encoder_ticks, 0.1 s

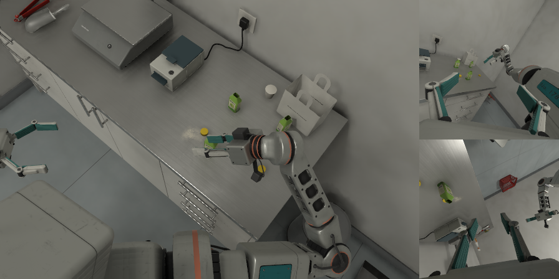R joints 1 70 31 128 -93 95 -26, 415 -330 258, 37 70 -61, -68 65 34, 63. L joints 31 32 -7 127 -93 83 -37, 418 96 309, 1 -100 -7, -96 -2 28, 144. Torso joints 317. Camera -13 -268 1175, 44 -7 -90, -9 -100 4
2059,2846,2405,3510,990,3126,1757,63,2396,2413,1971,3488,994,2992,1628,144,317

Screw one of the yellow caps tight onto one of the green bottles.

2097,2918,2265,3404,1018,3063,1556,63,2395,2413,1971,3488,995,2992,1627,144,317
